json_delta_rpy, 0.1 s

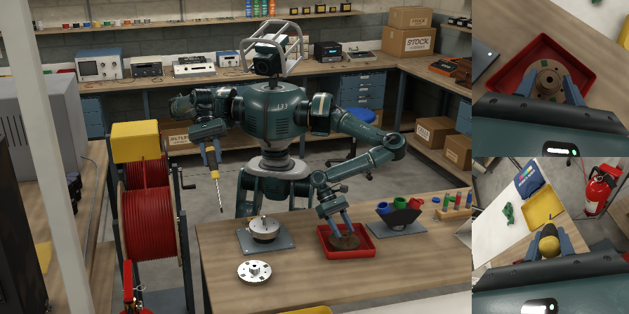R 673 -25 400, 57 36 -74, 24 -93 -27, 29. L 425 360 55, 45 55 -71, 78 -63 0, 52. Base. Camera 1789 441 962, -86 -30 -42, -32 95 -3

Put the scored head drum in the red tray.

{"right": {"grip": 0.00}, "left": {"position": {"x": -0.5, "y": -4.4, "z": 16.9}}}
